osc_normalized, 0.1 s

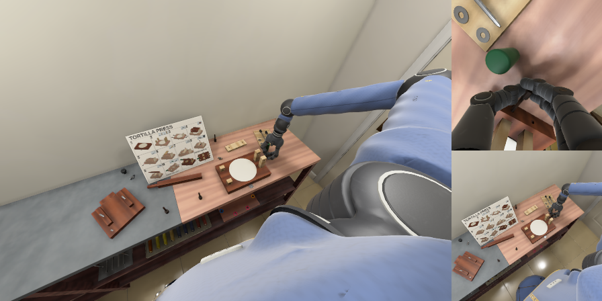R 547 -622 911, 1 13 -99, -90 -43 -6, 0, tips 0 -13 175, 15 -3 172, -15 16 179. Base. Head -30 49. Camera 122 -50 1709, 57 -32 -76, -50 -87 0

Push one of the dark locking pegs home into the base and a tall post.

[0.002, 0.012, 0.001, 0.000, 0.000, 0.000, 1.00, 0.000, 0.000, 0.000, 0.000, 0.000, 0.000, 0.000, 0.000, 0.000, 0.000, 0.000, 0.000, 0.000, 0.000]
